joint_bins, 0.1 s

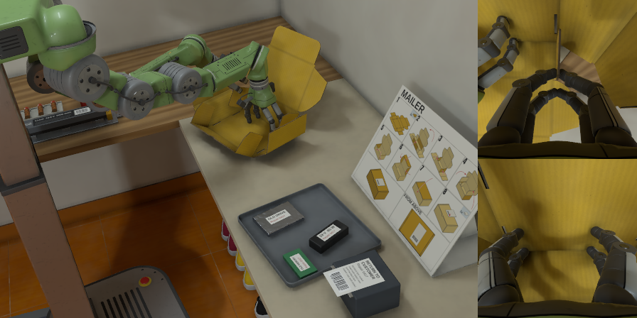R joints -22 44 19 23 30 -99 -51, 637 27 18, 6 2 -100, -23 97 0, 104, tips 18 -60 147, 18 60 147, -18 59 147, -18 -60 147. L joints -9 -15 56 69 11 -86 -43, 624 176 99, 63 14 -76, -23 97 -1, 0, tips 18 6 146, 18 -6 147, -18 -5 145, -18 5 145. Torso joints 702. Base. Camera -62 -1528 1134, 29 75 -59, 90 -42 -10

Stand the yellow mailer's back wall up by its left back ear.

128 128 128 128 128 128 128 181 128 128 128 128 128 128 128 128 128 128 128 128 127 125 128 130 127 129 128 0 128 128 128 128 128 128 128 128 128 128 128 128 128 128 128 128
